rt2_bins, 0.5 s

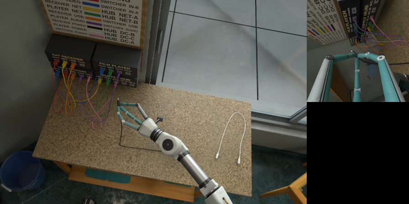R 565 -55 346, 55 82 -19, -67 29 -68, 7, tips 0 -15 200, 7 1 199, -7 1 199. Base. Camera 83 -175 1419, 45 -2 -89, 12 -99 8

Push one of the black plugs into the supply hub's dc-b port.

0 139 134 65 136 175 82 248 128 128 128 128 128 128 128 128 128 128 128 128
